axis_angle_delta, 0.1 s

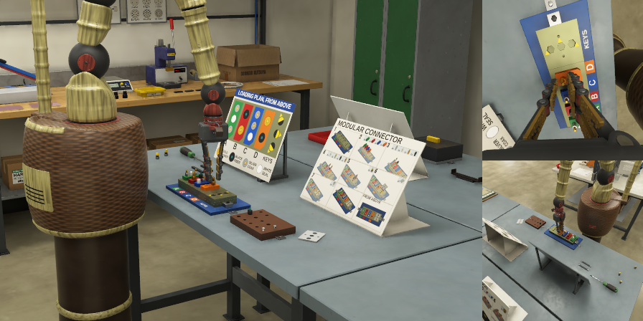R 328 -263 87, 0 0 -100, -89 46 0, 20. Base. Camera -1179 -1857 725, 69 67 -26, 70 -72 0

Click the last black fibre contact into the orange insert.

position: -0.4 -1.0 2.4; rotation: 0.01 0.02 -1.00 3.9; gripper: 2.4
